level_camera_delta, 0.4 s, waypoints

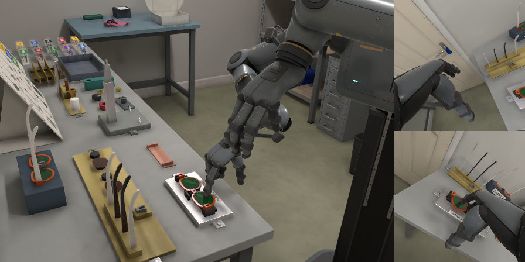R 79 577 816, 1 100 -1, -89 0 -46, 63, tips 16 -7 123, 29 102 124, 6 44 75, -13 40 67. L 113 324 619, 0 100 0, 76 0 64, 96, tips 17 13 122, 29 -106 123, 6 -107 125, -18 -107 121. Camera 618, 1 46 89, 100 -2 0

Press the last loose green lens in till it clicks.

R500524502504500497498t500500500i499495501m500500499r500500499 L502501501500500500500
